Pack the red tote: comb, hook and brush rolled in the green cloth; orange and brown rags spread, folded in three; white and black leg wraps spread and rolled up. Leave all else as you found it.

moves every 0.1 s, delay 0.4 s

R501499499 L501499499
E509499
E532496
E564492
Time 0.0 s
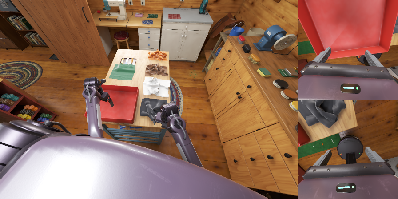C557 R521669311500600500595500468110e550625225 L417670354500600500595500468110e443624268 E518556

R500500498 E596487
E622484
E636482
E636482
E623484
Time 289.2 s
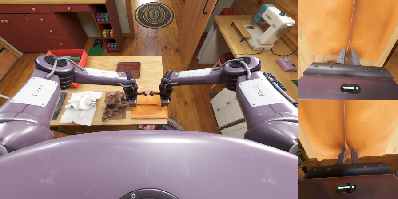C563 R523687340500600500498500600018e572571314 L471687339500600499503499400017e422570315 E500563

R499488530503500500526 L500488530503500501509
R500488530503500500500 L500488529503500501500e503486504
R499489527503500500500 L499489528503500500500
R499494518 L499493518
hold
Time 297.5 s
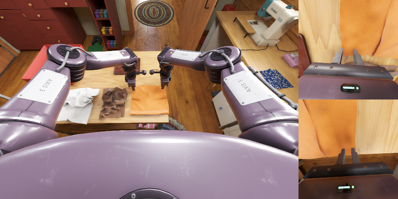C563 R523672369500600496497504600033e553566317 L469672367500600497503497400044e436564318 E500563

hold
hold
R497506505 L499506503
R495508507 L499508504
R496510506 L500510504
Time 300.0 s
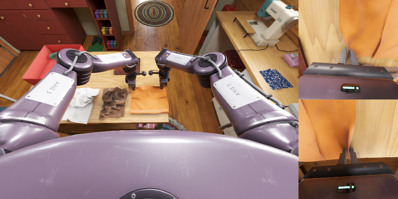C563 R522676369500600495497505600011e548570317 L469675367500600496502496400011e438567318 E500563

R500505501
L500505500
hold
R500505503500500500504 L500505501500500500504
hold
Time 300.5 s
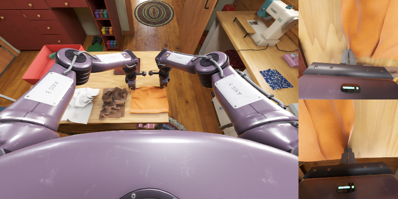C563 R522675368500600495497505600002e550569317 L469675366500600496502496400002e437567318 E500563

hold
hold
hold
hold
hold
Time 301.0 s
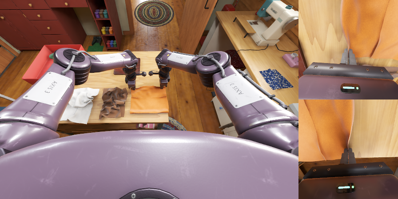C563 R522675368500600496497504600002e550569317 L469675366500600496502496400003e436567318 E500563

hold
R500498500501500500500 L501498500501500501500
R500491497502500500500 L501491498502500501500
R500486495502500500500 L501487496502500500500
R500487493502500500500 L500487493502500500500
R500489491503500500500 L500489491503500500500
R500491490503500500500 L501491491503499500500
R501493489502500500500 L501493490502500500500e480485497
R501494488502500500500 L501494488502500500500
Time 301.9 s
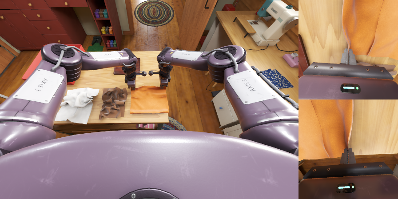C563 R522670365500600499497501600002e560563318 L469670362499600500502500400002e429562318 E500563

R501496487502500500500 L501495487503500500500
R500496487502500500500 L501496487503500500500
R500497486503500500500e519489496 L500498487502500500500
R500499486503500500500 L500499486502500500500
R501500486502500500500 L501500485502500500500
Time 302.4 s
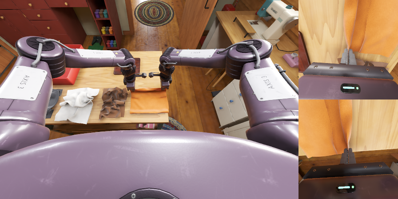C563 R522665357500600505497495600002e571559317 L469665355500600506502506400002e420556317 E500563

R501500486502500500500 L501500486503500500500
R501501485503500500500 L501501486503500500500
R500502485503500501500 L501502485502500500500
R500503485502500500500 L501504485502500500500
R501505485502500500500 L500505486503500501500
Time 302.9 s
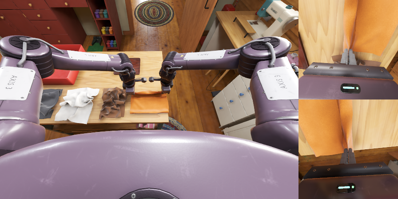C563 R522662349500599510497490599002e578556315 L469663347500599511502511401002e414555315 E500563

R501506486503500500500 L500506486503500501500e495497498
R500507486503500500500 L501507486503500500500
R500508486502500500500 L501508487503500500500
R501510487502500500500 L500510487502500500500
R500512489503500500500 L500511489502500500500
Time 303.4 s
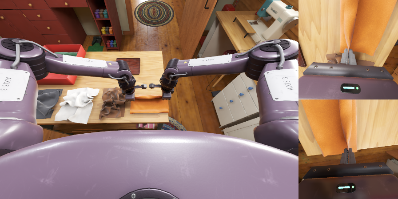C563 R523663340500599516497484599002e583557313 L469664338499599516502516401002e411555314 E500563

R500514490503500500500e503502499 L500513491503500500500
R500515493503500500500 L501516493503500500500
R500515496503500500516 L500516496503500500515
R501511498 L500510499
L500505500
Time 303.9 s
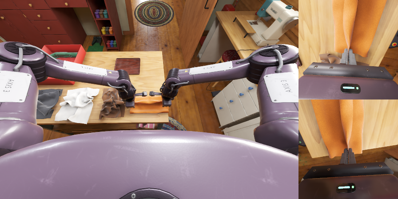C563 R523668333500598521497479598002e584560312 L470668331499598522503522402002e409559313 E500563

hold
R500502501
hold
hold
hold
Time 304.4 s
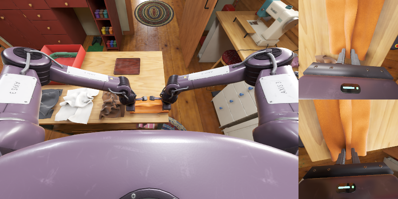C563 R523672331500597524497476597018e584562312 L470672330499597524503524403017e410561313 E500563

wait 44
R500502501499500500500 L500502501499500500500
R500503498495500500500 L500503498495500500500
R500504495491500500500 L501504495491500500500
R500505494489500500500 L501504494489500500500
R500504494489500500500 L501504494489500500500
R500503492493500500500 L501503492493500500500
R500502490 L500502490
R500502489 L500502489e496497499
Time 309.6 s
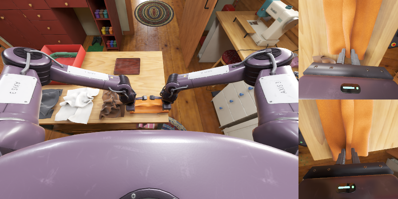C563 R523673329500599515497485599018e583563312 L470673328499599515503515401017e411562313 E500563

R501502490500500500497 L500502489e496497499
R501502490499500500509 L501502490e496498499
R500502490 L501502490
R500502490 L501502490
R501500490500500499504 L500501491499500500504
